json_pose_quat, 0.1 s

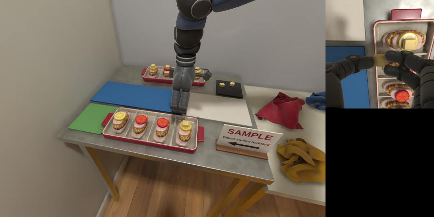R 578 -97 95, 0 -1 -100, -94 33 -1, 17, tips 0 -22 158, 15 18 160, -15 18 160. Base. Head -2 41. Camera 139 -8 475, 75 -3 -66, -4 -100 0
{"arm": {"position": [0.578, -0.097, 0.095], "rotation": [0.001, 0.579, -0.815, 0.005], "gripper": 0.017, "thumb": [0.000, -0.022, 0.158], "index": [0.015, 0.018, 0.160], "middle": [-0.015, 0.018, 0.160]}, "base": [0.000, 0.000, 0.000], "head": [-0.040, 0.723]}

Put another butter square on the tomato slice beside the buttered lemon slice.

{"arm": {"position": [0.550, -0.055, 0.096], "rotation": [0.002, 0.600, -0.800, -0.002], "gripper": 0.014, "thumb": [0.000, -0.021, 0.158], "index": [0.015, 0.017, 0.159], "middle": [-0.015, 0.017, 0.159]}}
